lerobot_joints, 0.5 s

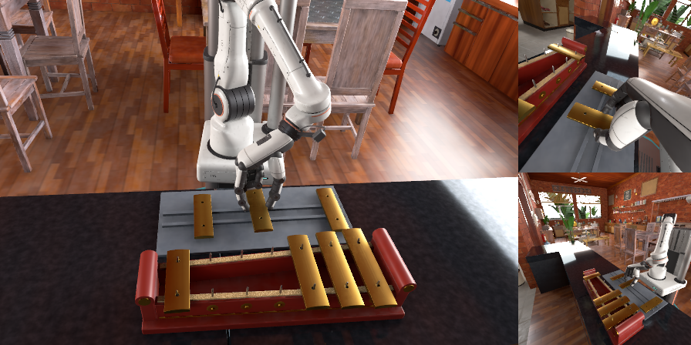R joints -35 -9 133 -67 80 123, 458 81 53, 31 4 -95, 13 -99 -1, 21, tips 21 37 176, 23 97 178, 9 61 96, -14 57 86, -30 57 77. Torso joints 346. Base. Camera 1158 18 711, -78 7 -62, 2 100 8
{"j1.pos": -35.2, "j2.pos": -9.2, "j3.pos": 133.1, "j4.pos": -66.9, "j5.pos": 80.4, "j6.pos": 122.7, "grip.pos": 16, "thumb_x.pos": 21.1, "thumb_y.pos": 36.5, "thumb_z.pos": 176.3, "index_x.pos": 22.8, "index_y.pos": 96.9, "index_z.pos": 178.2, "middle_x.pos": 9.3, "middle_y.pos": 61.2, "middle_z.pos": 95.9, "ring_x.pos": -13.7, "ring_y.pos": 57.5, "ring_z.pos": 85.9, "little_x.pos": -29.9, "little_y.pos": 57.0, "little_z.pos": 77.3, "t1.pos": 346.3, "forward.pos": 0.0, "left.pos": 0.0, "turn_left.pos": 0.0}

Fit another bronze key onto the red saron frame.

{"j1.pos": -31.4, "j2.pos": -6.4, "j3.pos": 117.9, "j4.pos": -68.3, "j5.pos": 88.9, "j6.pos": 107.9, "grip.pos": 5, "thumb_x.pos": 24.8, "thumb_y.pos": 69.6, "thumb_z.pos": 165.5, "index_x.pos": 26.8, "index_y.pos": 63.6, "index_z.pos": 167.0, "middle_x.pos": 9.3, "middle_y.pos": 63.3, "middle_z.pos": 90.1, "ring_x.pos": -14.2, "ring_y.pos": 60.4, "ring_z.pos": 80.2, "little_x.pos": -29.9, "little_y.pos": 58.6, "little_z.pos": 73.2, "t1.pos": 346.7, "forward.pos": 0.1, "left.pos": 0.0, "turn_left.pos": 0.0}
